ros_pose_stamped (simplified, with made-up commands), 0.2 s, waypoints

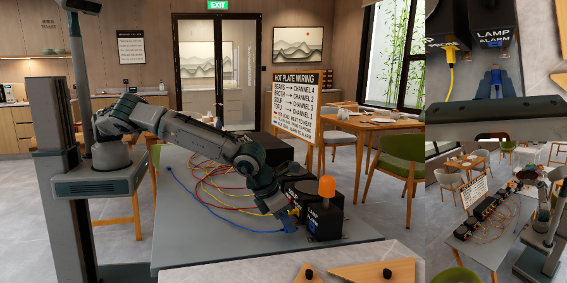R 657 -450 40, 49 6 -87, 11 -99 0, 17. Base. Camera 434 -1094 441, 4 97 -24, 100 -5 -3
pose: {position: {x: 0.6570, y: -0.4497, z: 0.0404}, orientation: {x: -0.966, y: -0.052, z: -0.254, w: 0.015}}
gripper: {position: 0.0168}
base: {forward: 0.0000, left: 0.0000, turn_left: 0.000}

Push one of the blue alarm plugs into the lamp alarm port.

pose: {position: {x: 0.6571, y: -0.4495, z: 0.0402}, orientation: {x: -0.966, y: -0.053, z: -0.253, w: 0.016}}
gripper: {position: 0.0000}
base: {forward: 0.0002, left: 0.0000, turn_left: 0.000}
